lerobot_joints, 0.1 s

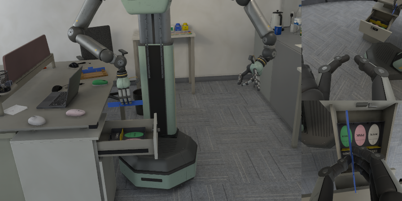R joints 13 38 -68 104 -45 -57 102, 279 -112 231, 9 9 -99, 97 21 11, 0, tips 0 -8 144, 23 7 147, 0 7 147, -23 7 146. L joints -50 62 4 65 -35 56 94, 210 538 326, 53 -63 -57, -77 -64 0, 10, tips 0 15 145, 23 -102 129, 0 -12 147, -23 -101 131. Torso joints 810. Base. Camera 1894 414 912, -90 -21 -38, -20 98 -6
{"right_j1.pos": 13.4, "right_j2.pos": 38.0, "right_j3.pos": -68.2, "right_j4.pos": 104.1, "right_j5.pos": -44.8, "right_j6.pos": -56.9, "right_j7.pos": 101.6, "right_grip.pos": 0, "right_thumb_x.pos": 0.0, "right_thumb_y.pos": -7.6, "right_thumb_z.pos": 144.3, "right_index_x.pos": 23.0, "right_index_y.pos": 6.7, "right_index_z.pos": 146.8, "right_middle_x.pos": 0.0, "right_middle_y.pos": 6.9, "right_middle_z.pos": 146.8, "right_ring_x.pos": -23.0, "right_ring_y.pos": 7.4, "right_ring_z.pos": 146.0, "left_j1.pos": -49.6, "left_j2.pos": 61.8, "left_j3.pos": 4.0, "left_j4.pos": 65.4, "left_j5.pos": -35.3, "left_j6.pos": 56.4, "left_j7.pos": 93.7, "left_grip.pos": 8, "left_thumb_x.pos": 0.0, "left_thumb_y.pos": 14.7, "left_thumb_z.pos": 145.2, "left_index_x.pos": 23.0, "left_index_y.pos": -102.3, "left_index_z.pos": 128.8, "left_middle_x.pos": 0.0, "left_middle_y.pos": -12.5, "left_middle_z.pos": 146.7, "left_ring_x.pos": -23.0, "left_ring_y.pos": -101.0, "left_ring_z.pos": 130.7, "t1.pos": 809.8, "forward.pos": 0.0, "left.pos": 0.0, "turn_left.pos": 0.0}

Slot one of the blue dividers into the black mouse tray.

{"right_j1.pos": 15.2, "right_j2.pos": 34.2, "right_j3.pos": -71.3, "right_j4.pos": 93.5, "right_j5.pos": -34.7, "right_j6.pos": -52.4, "right_j7.pos": 93.5, "right_grip.pos": 0, "right_thumb_x.pos": 0.0, "right_thumb_y.pos": 14.4, "right_thumb_z.pos": 131.4, "right_index_x.pos": 23.0, "right_index_y.pos": -7.7, "right_index_z.pos": 139.7, "right_middle_x.pos": 0.0, "right_middle_y.pos": -9.0, "right_middle_z.pos": 138.8, "right_ring_x.pos": -23.0, "right_ring_y.pos": -4.6, "right_ring_z.pos": 140.1, "left_j1.pos": -49.5, "left_j2.pos": 61.8, "left_j3.pos": 4.0, "left_j4.pos": 65.4, "left_j5.pos": -35.3, "left_j6.pos": 56.5, "left_j7.pos": 93.7, "left_grip.pos": 8, "left_thumb_x.pos": 0.0, "left_thumb_y.pos": 15.2, "left_thumb_z.pos": 145.3, "left_index_x.pos": 23.0, "left_index_y.pos": -102.4, "left_index_z.pos": 128.7, "left_middle_x.pos": 0.0, "left_middle_y.pos": -12.8, "left_middle_z.pos": 146.9, "left_ring_x.pos": -23.0, "left_ring_y.pos": -103.5, "left_ring_z.pos": 129.0, "t1.pos": 809.7, "forward.pos": 0.0, "left.pos": 0.0, "turn_left.pos": 0.0}
